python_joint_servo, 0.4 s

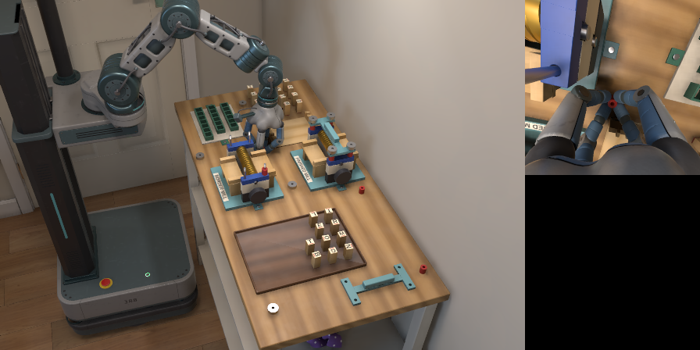R joints 70 -57 36 97 5 52 -78, 497 -260 20, -10 -3 -99, 46 88 -7, 14, tips 0 -16 157, 16 0 158, 0 16 158, -16 0 158. Torso joints 589. Base. Camera 154 -1562 1141, 19 71 -68, 97 -25 0
arm.servo_j([1.213, -0.995, 0.629, 1.701, 0.084, 0.901, -1.366])
arm.gripper.move(0.014)
arm.move_thumb(0.000, -0.016, 0.157)
arm.move_index(0.016, 0.000, 0.158)
arm.move_middle(0.000, 0.016, 0.158)
arm.move_ring(-0.016, 0.000, 0.158)
torso.move(0.589)
base.move(0.000, 0.000, 0.000)

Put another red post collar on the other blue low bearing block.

arm.servo_j([1.214, -0.995, 0.622, 1.702, 0.084, 0.907, -1.367])
arm.gripper.move(0.000)
arm.move_thumb(0.000, -0.004, 0.150)
arm.move_index(-0.005, 0.000, 0.145)
arm.move_middle(0.000, -0.005, 0.145)
arm.move_ring(0.005, 0.000, 0.145)
